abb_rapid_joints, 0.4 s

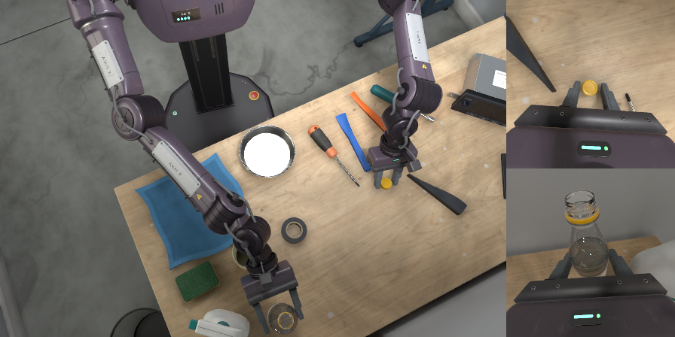R joints 68 -4 -58 34 -8 -35 -121, 847 18 112, 88 11 -47, 13 -99 0, 69. L joints 46 64 -45 90 -66 -23 -84, 586 384 15, 45 -2 -89, -5 -100 0, 38. Torso joints 725. Camera 784 -33 1053, -29 7 -95, 24 97 0
T_ROB_R: MoveAbsJ [67.7,-3.7,-57.6,34.1,-7.6,-34.6,-120.8], vmax, fine, tool0;
T_ROB_R: g_MoveTo 69.0;
T_ROB_L: MoveAbsJ [45.6,63.8,-44.5,89.9,-65.7,-23.5,-83.8], vmax, fine, tool0;
T_ROB_L: g_MoveTo 38.4;
Set_torso [725.1];

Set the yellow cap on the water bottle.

T_ROB_R: MoveAbsJ [67.8,-3.7,-57.5,34.1,-7.9,-34.8,-120.8], vmax, fine, tool0;
T_ROB_R: g_MoveTo 61.1;
T_ROB_L: MoveAbsJ [45.6,63.7,-44.5,89.9,-65.8,-23.5,-83.7], vmax, fine, tool0;
T_ROB_L: g_MoveTo 30.4;
